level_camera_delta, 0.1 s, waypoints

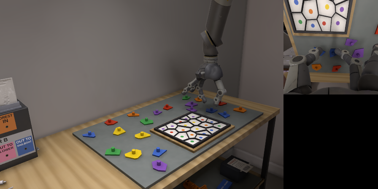R 296 396 1052, 0 100 -1, -64 1 77, 38, tips 0 -39 176, 30 125 157, 0 23 178, -30 124 157. Base. Camera 487, -1 32 95, 100 4 0

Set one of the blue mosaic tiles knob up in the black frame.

R517515524501530500483t500515500i500499500m500498500r500500500 B500500500
